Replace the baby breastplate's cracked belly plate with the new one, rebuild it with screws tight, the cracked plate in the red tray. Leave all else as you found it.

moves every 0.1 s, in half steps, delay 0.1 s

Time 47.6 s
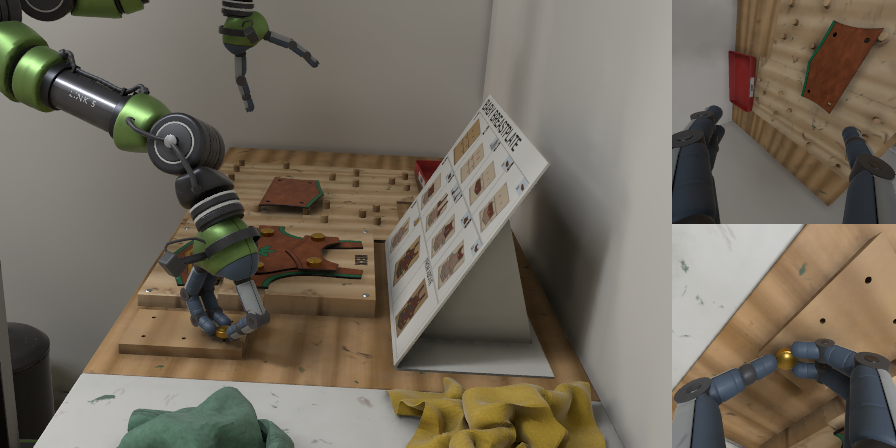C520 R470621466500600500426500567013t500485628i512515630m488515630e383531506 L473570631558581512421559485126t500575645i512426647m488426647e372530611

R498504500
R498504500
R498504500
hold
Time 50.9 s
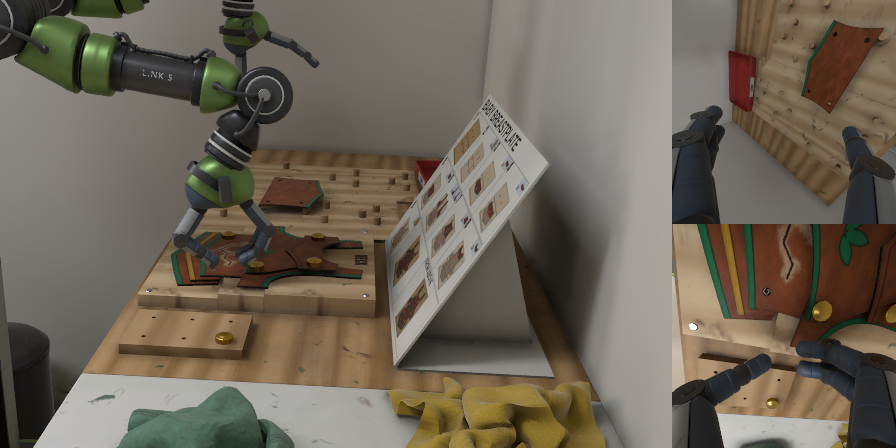C520 R466610505512599498599488512024t500479630i512520630m488520631e393531504 L473570631558581512421559485126t500575645i512426647m488426647e372530611

R482500639513638523500
R482500639511638521500
R480498639511638511500
R478500632508636504500
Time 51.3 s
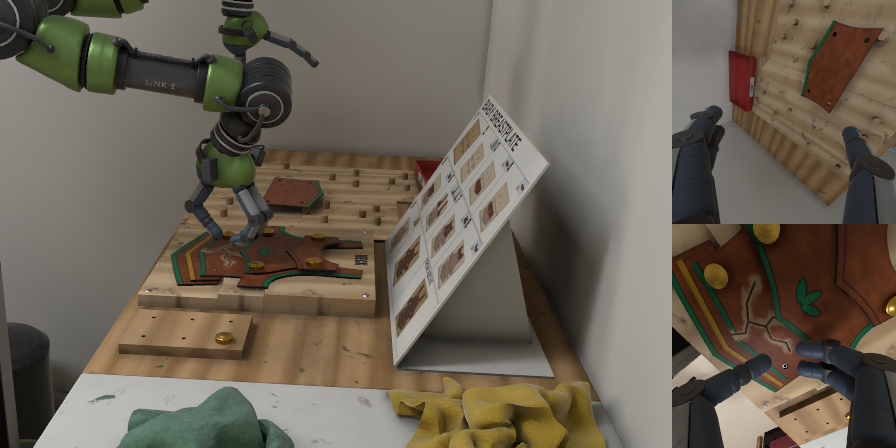C520 R463611530501600497572497431024t500479630i512520630m488520631e393531504 L474570631558581512421559485126t500575645i512426647m488426647e372530611

R479502617506636500500
R485510583506636498500
R491520549506636498500
R495526520506628498500
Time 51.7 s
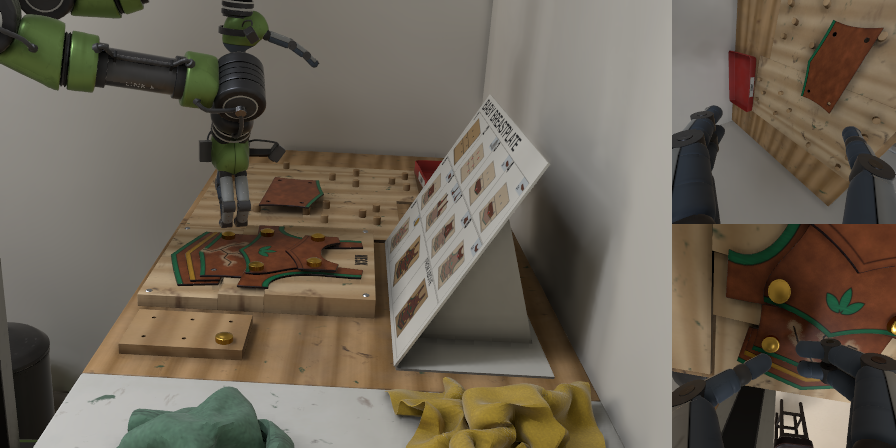C520 R460612546499600498503498400024t500479630i512520630m488520631e384531501 L473569631558581512421559485126t500575645i512426647m488426647e372530611

R498528506506618496500
R500526502504600496500
R500522502502580496500
R500514502502552498500
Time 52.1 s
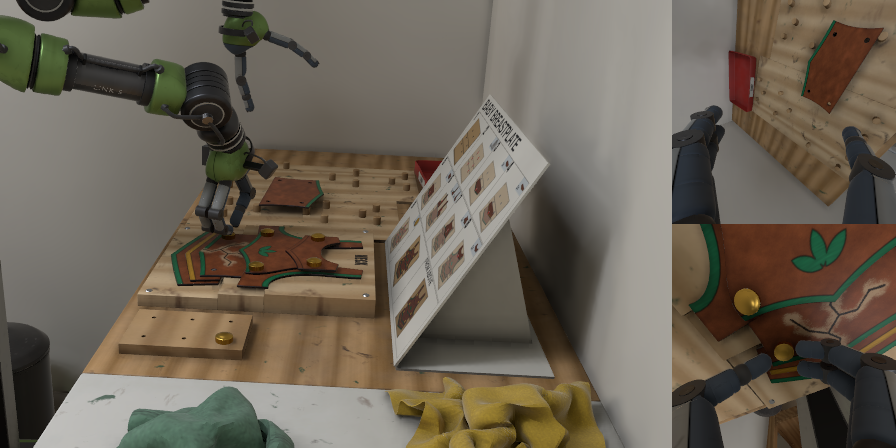C520 R460616547499600499450499414024t500479630i512520630m488520631e378530498 L473570631558581512421559485126t500575645i512426647m488426647e372530611

R498506502
hold
hold
hold
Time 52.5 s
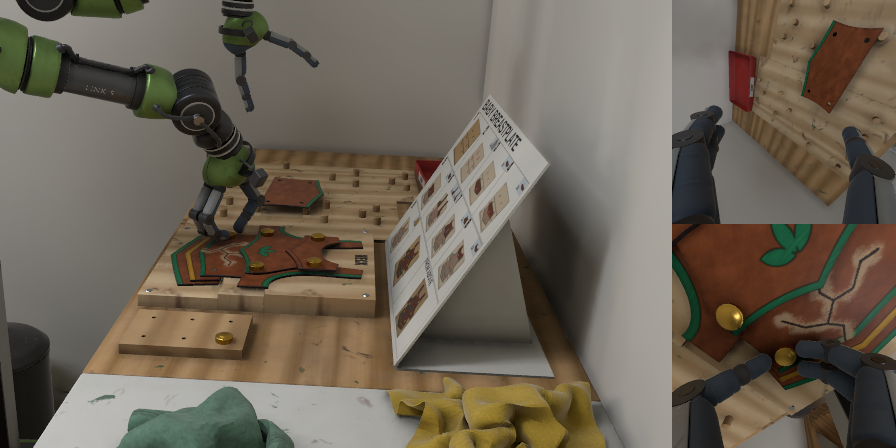C520 R460618547500600500436500423024t500479630i512520630m488520631e377530497 L473570631558581512421559485126t500575645i512426647m488426647e372530611

R498500500500498498500t500504500i500496500m500495500
R498502500t500505500i500495500
R498502500500494500500t500505500m500495500
R498502498500490500500t500505500i500495500m500495500
R500500498500474500500t500505500i500500501m500495500
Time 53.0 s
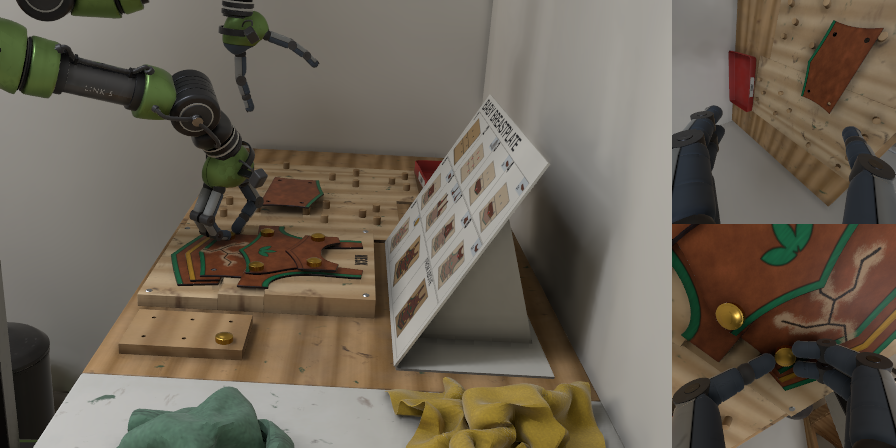C520 R460618547500600500437500422015t500484630i512516630m488515631e378530497 L473570631558581512421559485126t500575645i512426647m488426647e372530611

R498500500500454500500t500500499m500495500
R498500500500420500500t500504497i500497498m500497498
R498500500500388500500t500507495i500494496m500495496
R500500502502366500500t500510494i500492496m500494496
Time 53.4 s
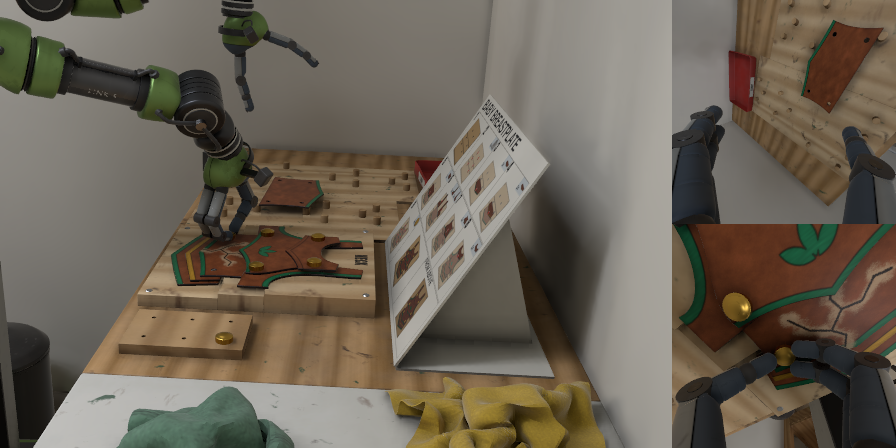C520 R460618547500600499463499407012t500485629i512516631m488512631e381531500 L473570631558581512421559485126t500575645i512426647m488426647e372530611

R500498502502356500500
R500498502502352500500t500507497m500495497
R500498500502352502500
R500498500500352502500m500494496
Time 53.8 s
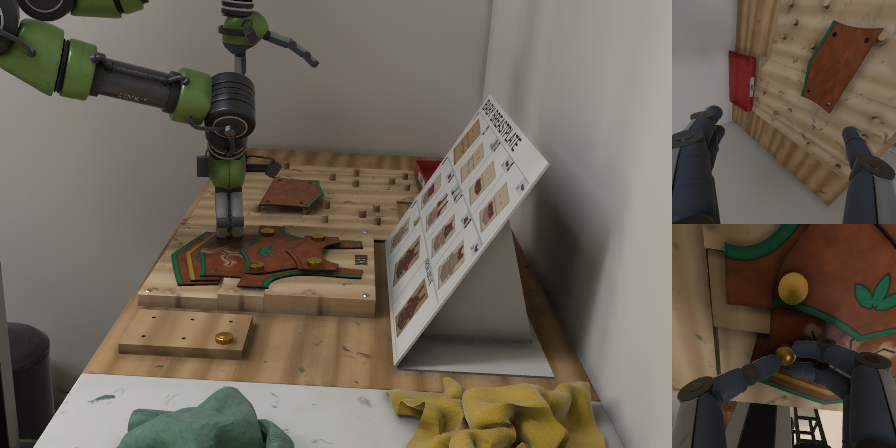C520 R460618547501600500551499414009t500488627i512516631m488512631e392531504 L473569631558581512421559485126t500575645i512426647m488426647e372530611

R500498500500354502500
R500498502500354502500
R500498502500354502500
R500498502498354502500
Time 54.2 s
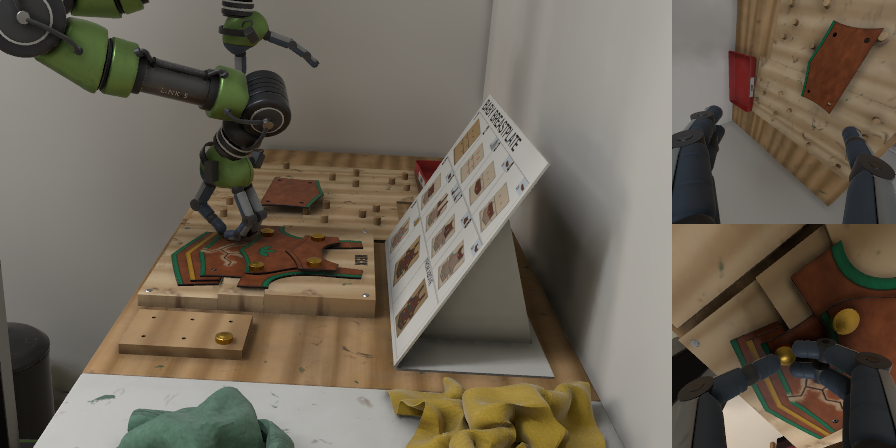C520 R460618546501600501595500470009t500488627i512516631m488512631e404530510 L473570631558581512421559485126t500575645i512426647m488426647e372530611

R498498502498352500500
R498498502498352500500
R498498502498352500500
R498498502498354500500
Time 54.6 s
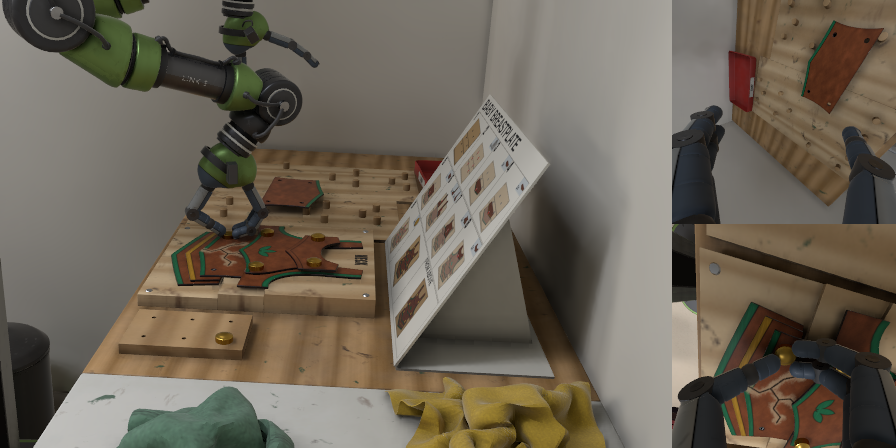C520 R460618546500600501580499560009t500488627i512516631m488512631e406529514 L473570631558581512421559485126t500575645i512426647m488426647e372530611

R498498502498354500500
R498498502498354500500
R498498502498352500500
R498498502498352500500
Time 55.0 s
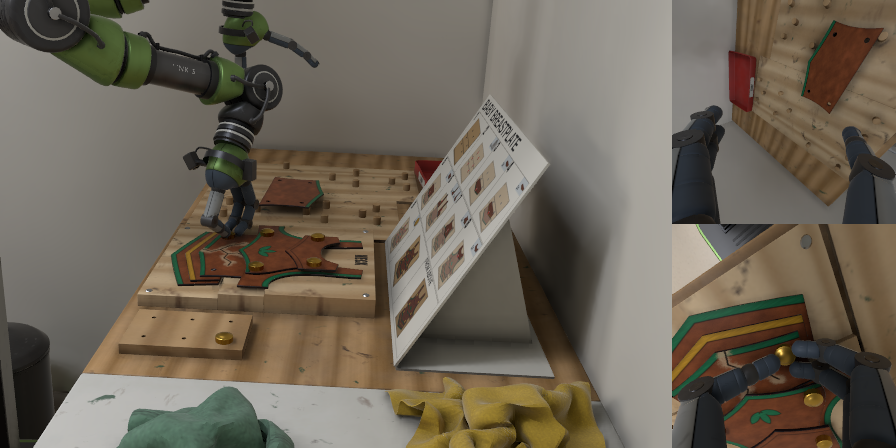C520 R460618546500600501520499598009t500488627i512516631m488512630e401530512 L473570631558581512421559485126t500575645i512426647m488426647e372530611

R498498500500352498500
R498498500500352498500
R498498500500352498500
R498498500500352498500
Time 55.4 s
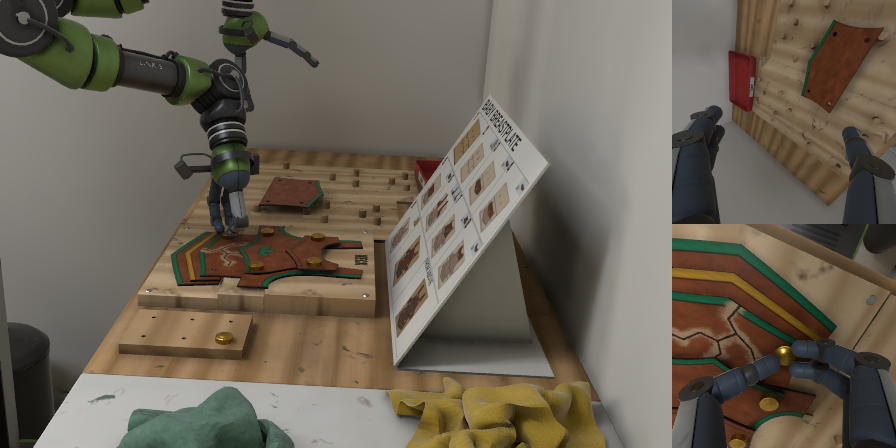C520 R461618547499600500441499580009t500488627i512516631m488512630e391531504 L473570631558581512421559485126t500575645i512426647m488426647e372530611

R498498500500354498500
R498500498500364498500
R496500498500374498500
R498500498502400496500
